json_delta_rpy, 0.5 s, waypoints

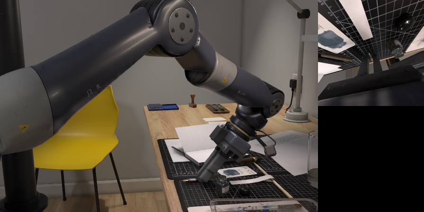R 95 523 23, -43 -44 -79, 70 -71 1, 14. Camera 497 -123 341, -63 75 -20, 77 64 -2

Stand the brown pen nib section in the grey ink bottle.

{"arm": {"position": {"x": 0.2, "y": -0.1, "z": -4.6}}}
